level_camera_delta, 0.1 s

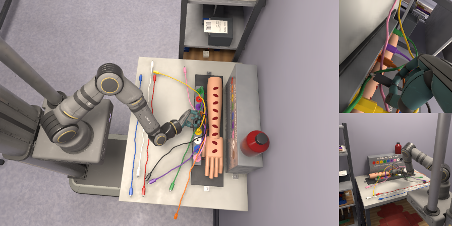R 133 1002 344, 95 31 -9, 15 -17 97, 0, tips 13 31 90, 16 45 92, 5 38 52. Base. Camera 1901, -1 94 35, 100 1 0

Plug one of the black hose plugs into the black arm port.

R501504500500500500500t502506497i501495497m500500500 B500500500
